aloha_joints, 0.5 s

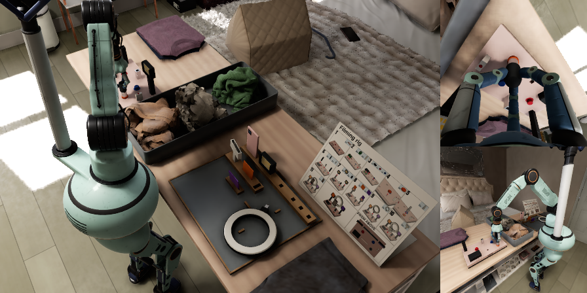R joints -48 39 96 -8 39 -34, 355 401 915, 3 1 -100, 4 100 1, 23, tips 0 -20 146, 16 9 146, -18 10 146. Torso joints 306. Base. Camera -518 -864 2098, 53 42 -74, 62 -79 -1
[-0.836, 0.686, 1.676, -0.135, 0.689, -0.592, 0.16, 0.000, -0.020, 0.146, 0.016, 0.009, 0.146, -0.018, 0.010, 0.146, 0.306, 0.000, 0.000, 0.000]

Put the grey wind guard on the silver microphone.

[-0.836, 0.685, 1.677, -0.136, 0.690, -0.594, 0.22, 0.000, -0.026, 0.146, 0.021, 0.012, 0.146, -0.022, 0.013, 0.146, 0.306, 0.000, 0.000, 0.000]
